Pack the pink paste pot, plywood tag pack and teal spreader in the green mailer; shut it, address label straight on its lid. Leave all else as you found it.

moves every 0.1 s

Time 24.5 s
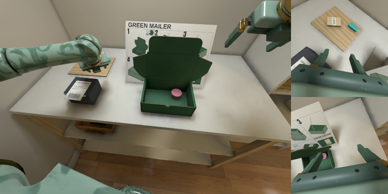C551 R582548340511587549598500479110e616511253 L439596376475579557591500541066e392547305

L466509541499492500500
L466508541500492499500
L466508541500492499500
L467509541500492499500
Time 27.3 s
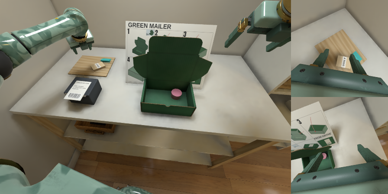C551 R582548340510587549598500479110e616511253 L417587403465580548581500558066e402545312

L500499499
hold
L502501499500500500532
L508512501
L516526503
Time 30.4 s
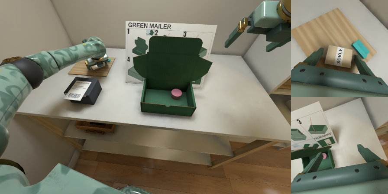C551 R582548340511587549598500479110e616511253 L427615407466581549582500557084e413556316

L500499500500500500460
L500499499500500500460
L500499499500500500490
L499499499500500500490
L500499500500500500490
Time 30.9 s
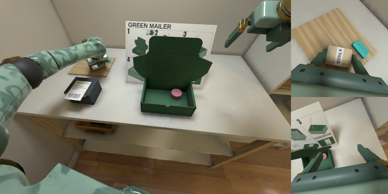C551 R582548340511587549598500479110e616511253 L427615406466581549582500557075e413556316

hold
hold
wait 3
L501484496e493490499
L504469493
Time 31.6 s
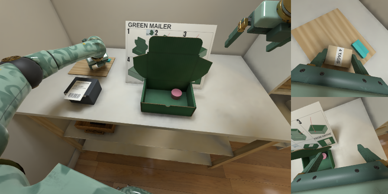C551 R582548340511587549598500479110e616511252 L427612406466580549582500557075e412554316

L508460486500501500500
L513459478501503500500
L519469467501506500500
L524480459501507500500
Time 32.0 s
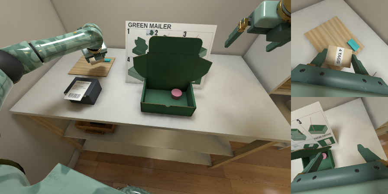C551 R582548340510587549598500479110e616511253 L433596397469579552585499552075e403549313

L526489455501508501500
L527493453501509501500
L528495452500509501500
L527495453500509501500
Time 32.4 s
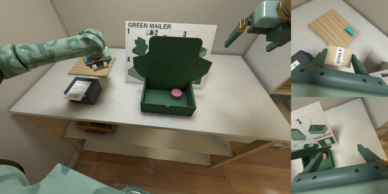C551 R582548340510587549598500479110e616511253 L445592377475578558591499541075e396547308

L528495453501509501500e496495498
L530495454501509501500
L535496459500510501500
L542498465499511501500
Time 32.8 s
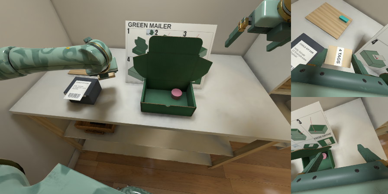C551 R582548339511587549598500479110e616510252 L456590359482576562596499529075e397546309

L549501475499511500500
L553503485499510500500
L555505491498510500500
L556505495498511500500
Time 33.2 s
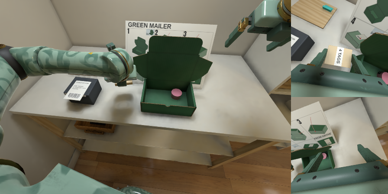C551 R582548339511587549598500479110e616510252 L480591350492578563599501512075e413548318

L556505496498511499500
L556504496498510499500
L555504497499510499500
L553505497499510499500
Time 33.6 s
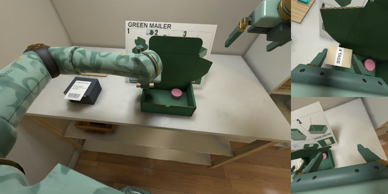C551 R582548339511587549598500479110e616510252 L505594348501579561600501497075e432551323

L543504497499508499500
L530502498499506499500
L515501499
L504500499
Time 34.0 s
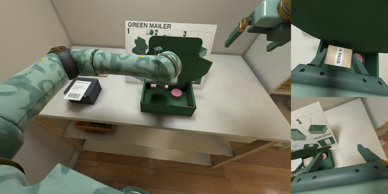C551 R582548339511587549598500479110e616510252 L519595348507580559599500488075e443553324

hold
L500499500
hold
L500501500
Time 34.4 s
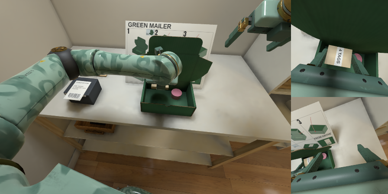C551 R582548339511587549598500479110e616510252 L519595348507580559599500488075e443553324

L500511503
L501523507
L502530508
L502531506500501500500
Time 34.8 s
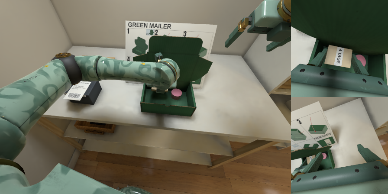C551 R582548339511587549598500479110e616510252 L520604350507580559599500488075e444558322

L500528503
L500522500
L500516499
L500511499
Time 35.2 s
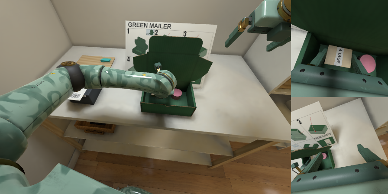C551 R582548339511587549598500479110e616510252 L520614351507581559599500487075e444563321

L500506499
hold
hold
L499501500500500500510
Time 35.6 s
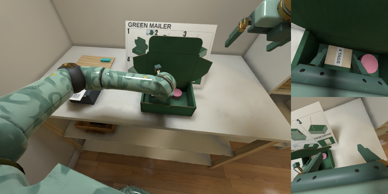C551 R582548339511587549598500479110e616510253 L520616351507580559599500487075e444564321

hold
hold
hold
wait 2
L500490498
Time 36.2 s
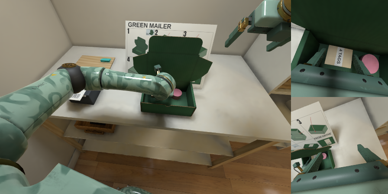C551 R582548339511587549598500479110e616510252 L520616351507580559599500487085e444564320

L500476495
L499463493
L497455492
L488455493500499500500
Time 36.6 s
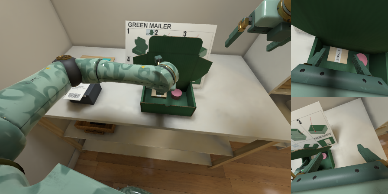C551 R582548339511587549598500479110e616510252 L519604349508580559599500487085e443557323

L473462496501499500500
L460473499502500500500
L450487502503500500500
L445496504503499500500
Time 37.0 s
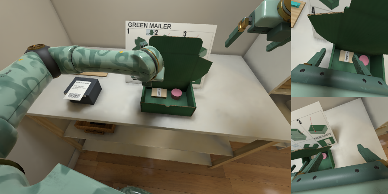C551 R582548339510587549598500479110e616511252 L507590348508579561599500487085e427551322

L443499504503499500500
L444499504503499500500
L444499504503499500500
L446500509503500500500
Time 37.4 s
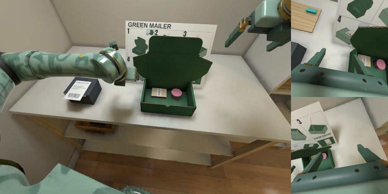C551 R582548339510587549598500479110e616511252 L479589350508575565599500488085e402550312

L448502516502500500500
L453504526
L462506536
L469508543
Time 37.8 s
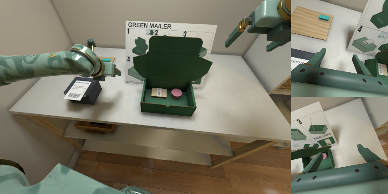C551 R582548339510587549598500479110e616511253 L459591361508574567599500488085e387547300

L475509547499499500500
L478510549
L479510549499500500500
L479510548499500501500e513502512
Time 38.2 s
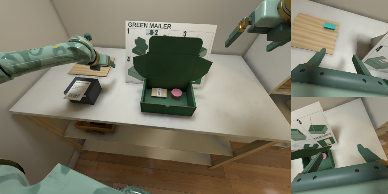C551 R582548339511587549598500479110e616510252 L449596383508575565599500489085e389549301

L480509548499500500500e517500516
L480509549499500500500e521504518
L480510549499500500500
L483512545499499500500
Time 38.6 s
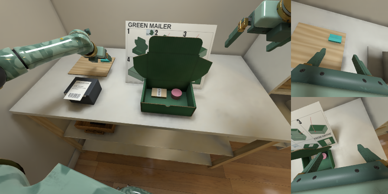C551 R582548340511587549598500479110e616511253 L441600402508577564599500488085e397550308

L487514540499499500500
L493517531
L500519522
L503515513
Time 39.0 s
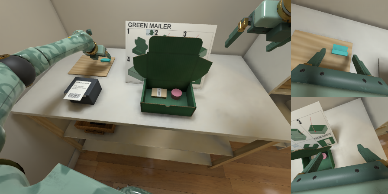C551 R582548340511587549598500479110e616511252 L435608419507578563599500489085e411554316

L503508505
hold
hold
hold
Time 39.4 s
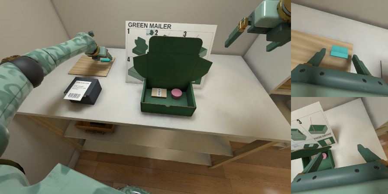C551 R582548340511587549598500479110e616511253 L436610421507577563599500489085e414555317

hold
hold
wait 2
L501503503
L502507506500501500500
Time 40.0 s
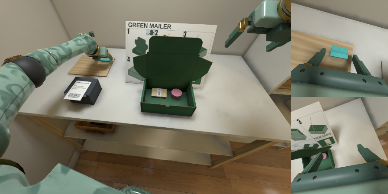C551 R582548340511587549598500479110e616511253 L436611422507577563599500489085e415556317

L502509504
L500508501
hold
hold
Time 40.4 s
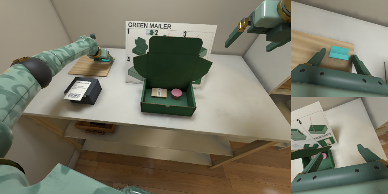C551 R582548340511587549598500479110e616511253 L437614422508577563599500488085e418557318

hold
L500500500501500500460
L500500500501500500460
L500500499500500500460
L500499499500500500460
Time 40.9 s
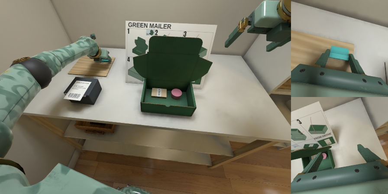C551 R582548340511587549598500479110e616511253 L437614422508577563599500488059e418558318

L500499499500500500490
L500499499500500500490
L500499499500500500490
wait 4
L500484497
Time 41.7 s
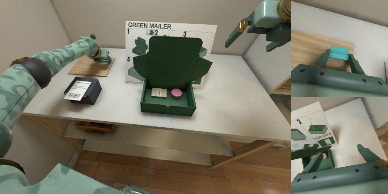C551 R582548340511587549598500479110e616511252 L437614422507577563599500488059e418558318

L500469493
L501459485
L505458476
L511468465500500500500
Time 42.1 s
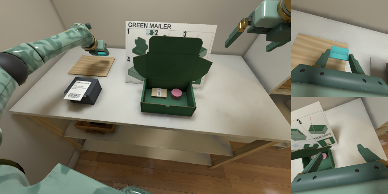C551 R582548340510587549598500479110e616511252 L438597414507577564599500489059e406551314

L516481455501500500500e467487482
L519490452
L519494450500500499500
L520496450501500499500
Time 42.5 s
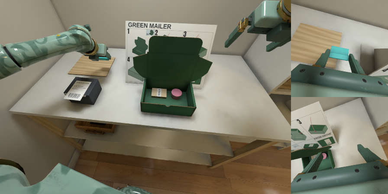C551 R582548340510587549598500479110e616511253 L446593393507575565599500489059e393547306

L520495450
L520495450501500500500
L520495450
L521496450501500500500
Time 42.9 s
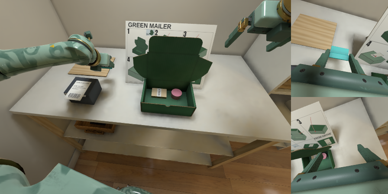C551 R582548340510587549598500479110e616511253 L455590371507574567599500489059e387546300

L523497451
L529498456
L537499462
L545501473
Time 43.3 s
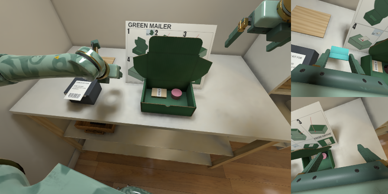C551 R582548340511587549598500479110e616511253 L469590354507573567599500489059e391548304

L551503483499501500500e545508533
L554505490498501500500e551506532
L554505494498500500500
L554506494498500500500
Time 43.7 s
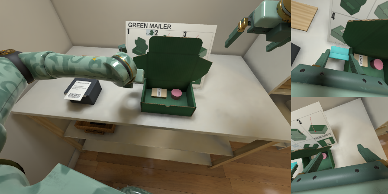C551 R582548340511587549598500479110e616511253 L489592350507575566599500489059e412551317

L554506494
L552505495499501500500
L549504495498501499500
L540504495
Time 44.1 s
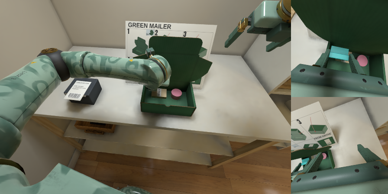C551 R582548340511587549598500479110e616511253 L514595348507577563599500488059e436554323

L529503496499500500500
L515501498
hold
hold
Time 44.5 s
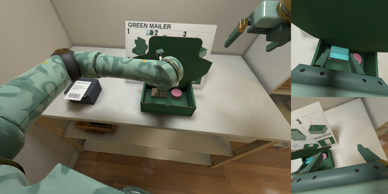C551 R582548340511587549598500479110e616511253 L520596347507577563599500488059e444554323

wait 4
L499500500
hold
hold
hold
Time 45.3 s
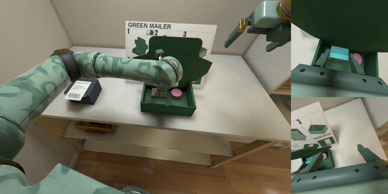C551 R582548340511587549598500479110e616511253 L519596347507578563599500488059e444554323

L500514501500501499500
L500529502
L500532502
L500529500
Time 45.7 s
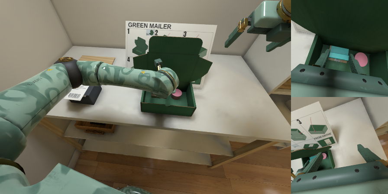C551 R582548340511587549598500479110e616511252 L520607348508578563599500488059e443560322

L500522499
L500514499
L500507499501500500500
hold
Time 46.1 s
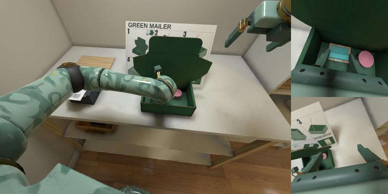C551 R582548340511587549598500479110e616511253 L520612348508577564599500488059e443564321

hold
hold
L500500500500500500500
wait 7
R500499500500500500460 L500500500500500500510
